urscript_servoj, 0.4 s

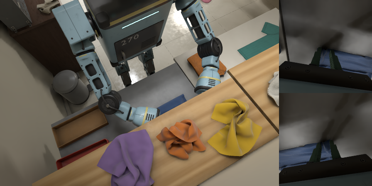R joints 67 8 -74 57 59 -83 47, 501 -68 14, -8 0 -100, -1 -100 0, 26. L joints 63 14 -66 62 54 -86 41, 503 121 14, -9 0 -100, -1 -100 0, 26. Torso joints 499. Base. Camera 610 -234 1045, -35 13 -93, 47 88 -6
servoj([1.1669, 0.1371, -1.2868, 0.9879, 1.0237, -1.4413, 0.8226]) # right
rq_move(194) # right
servoj([1.0972, 0.2460, -1.1541, 1.0801, 0.9478, -1.4985, 0.7233]) # left
rq_move(196) # left
set_torso([0.499])
set_base([0.000, 0.000, 0.0000])

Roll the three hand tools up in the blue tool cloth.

servoj([1.1692, 0.1212, -1.2911, 0.9747, 1.0159, -1.4379, 0.8199]) # right
rq_move(213) # right
servoj([1.0996, 0.2310, -1.1590, 1.0709, 0.9396, -1.5012, 0.7319]) # left
rq_move(214) # left
